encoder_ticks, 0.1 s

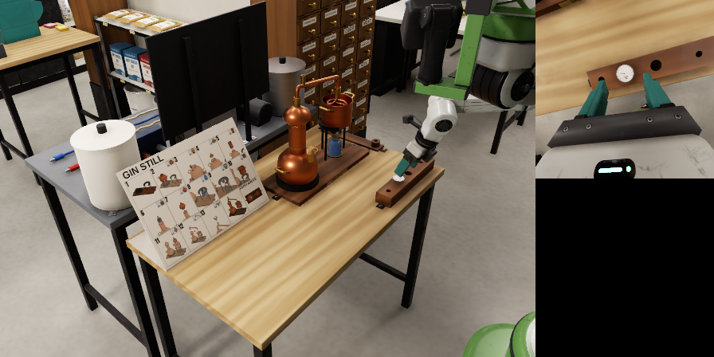R joints 124 73 -120 137 -139 65 41, 541 -196 109, 38 -12 -92, -30 -95 0, 62. Torso joints 436. Base. Camera 278 1081 921, 43 -71 -56, -87 -50 -4
3455,2875,682,3604,470,2792,2516,62,436,0,0,2048

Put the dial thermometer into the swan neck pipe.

3451,2869,678,3594,464,2789,2515,62,436,0,0,2048
